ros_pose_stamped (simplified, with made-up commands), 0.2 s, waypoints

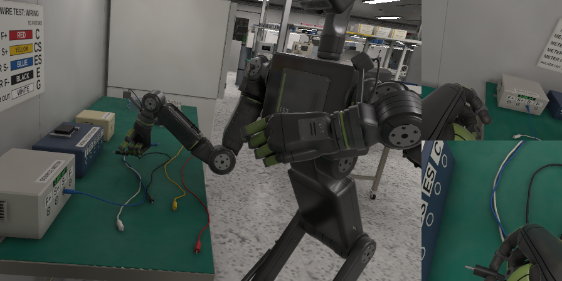R 427 -430 65, 66 12 -74, -55 -59 -59, 1, tips 18 35 106, 18 58 108, 6 45 63, -10 43 57, -22 42 51. L 420 204 334, -11 -81 -58, -98 19 -8, 14, tips 17 -27 107, 18 -67 108, 6 -44 74, -10 -40 66, -21 -39 60. Base. Camera 831 623 512, -56 -77 -31, -83 55 13
right_pose: {position: {x: 0.4271, y: -0.4300, z: 0.0648}, orientation: {x: -0.842, y: 0.401, z: -0.294, w: 0.210}}
right_gripper: {position: 0.0012}
right_thumb: {thumb_x: 0.0179, thumb_y: 0.0351, thumb_z: 0.1063}
right_index: {index_x: 0.0184, index_y: 0.0576, index_z: 0.1076}
right_middle: {middle_x: 0.0064, middle_y: 0.0450, middle_z: 0.0630}
right_ring: {ring_x: -0.0103, ring_y: 0.0431, ring_z: 0.0566}
right_little: {little_x: -0.0216, little_y: 0.0416, little_z: 0.0514}
left_pose: {position: {x: 0.4197, y: 0.2043, z: 0.3342}, orientation: {x: 0.550, y: -0.698, z: 0.318, w: 0.330}}
left_gripper: {position: 0.0138}
left_thumb: {thumb_x: 0.0173, thumb_y: -0.0266, thumb_z: 0.1067}
left_index: {index_x: 0.0177, index_y: -0.0674, index_z: 0.1076}
left_middle: {middle_x: 0.0062, middle_y: -0.0435, middle_z: 0.0739}
left_ring: {ring_x: -0.0099, ring_y: -0.0403, ring_z: 0.0659}
left_little: {little_x: -0.0214, little_y: -0.0392, little_z: 0.0599}
base: {forward: 0.0000, left: 0.0000, turn_left: 0.000}

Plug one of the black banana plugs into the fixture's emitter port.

right_pose: {position: {x: 0.4605, y: -0.4063, z: 0.0615}, orientation: {x: -0.843, y: 0.373, z: -0.301, w: 0.245}}
right_gripper: {position: 0.0000}
right_thumb: {thumb_x: 0.0186, thumb_y: 0.0391, thumb_z: 0.1044}
right_index: {index_x: 0.0190, index_y: 0.0536, index_z: 0.1055}
right_middle: {middle_x: 0.0064, middle_y: 0.0450, middle_z: 0.0631}
right_ring: {ring_x: -0.0107, ring_y: 0.0427, ring_z: 0.0561}
right_little: {little_x: -0.0212, little_y: 0.0416, little_z: 0.0515}
left_pose: {position: {x: 0.4196, y: 0.2045, z: 0.3342}, orientation: {x: 0.550, y: -0.699, z: 0.317, w: 0.329}}
left_gripper: {position: 0.0139}
left_index: {index_x: 0.0177, index_y: -0.0675, index_z: 0.1077}
left_middle: {middle_x: 0.0061, middle_y: -0.0435, middle_z: 0.0740}
left_ring: {ring_x: -0.0099, ring_y: -0.0404, ring_z: 0.0660}
left_little: {little_x: -0.0211, little_y: -0.0392, little_z: 0.0600}
